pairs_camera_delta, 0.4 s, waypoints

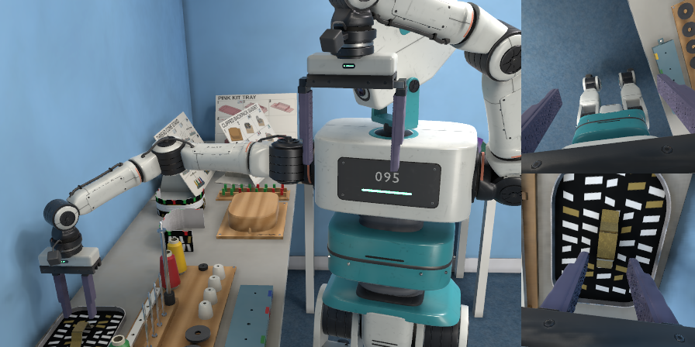R -439 335 1273, 4 94 34, -99 0 12, 52. L 144 -23 841, 4 94 34, -94 -8 34, 128. Base. Camera 790, -4 -94 -34

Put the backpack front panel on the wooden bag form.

R: position x=+3 y=+19 z=-11 rotation rx=-0.2 ry=-1.3 rz=-0.4 | L: position x=+0 y=+0 z=+0 | base forward=+0 left=+0 turn_left=+0.0
